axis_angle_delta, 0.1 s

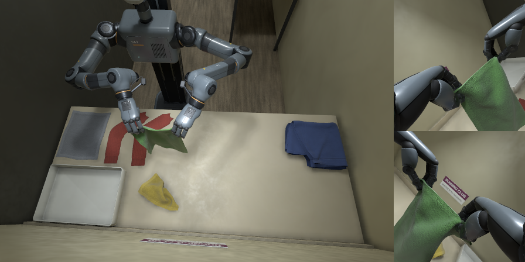R 623 54 402, 35 14 -93, 87 31 38, 0, tips 17 48 119, 25 59 124, 6 58 124, -13 53 121. L 627 216 401, 28 -29 -91, -87 34 -37, 0, tips 18 -42 122, 24 -57 123, 6 -51 125, -13 -49 121. Base. Camera 949 347 1196, -38 -6 -92, -7 100 -4

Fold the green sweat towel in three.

right position: 0.0 0.0 0.0; thumb: 0.4 2.2 -1.2; index: -0.2 -2.0 -0.9; middle: 0.0 -0.9 -0.4; ring: 0.0 0.0 0.0
left position: 0.0 0.0 0.0; thumb: 0.4 -3.1 -1.7; index: -0.1 1.8 -0.8; middle: 0.0 1.2 -0.7; ring: 0.0 -0.1 0.0
base: 0.0 0.0 0.0
